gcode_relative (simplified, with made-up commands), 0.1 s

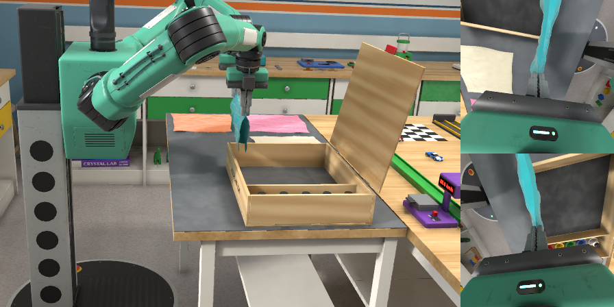R 454 -171 229, 1 9 -100, 100 -4 1, 2. L 462 55 228, -1 -8 -100, -100 3 0, 2. Base. Camera 175 -1674 628, 15 93 -33, 99 -14 5

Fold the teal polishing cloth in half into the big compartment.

T1 G91 G1 X4.2 Y-17.0 Z0.3 A0.2 B0.0 C0.3 S0.0
T2 G91 G1 X3.6 Y-16.9 Z0.8 A0.1 B0.1 C0.2 S0.6
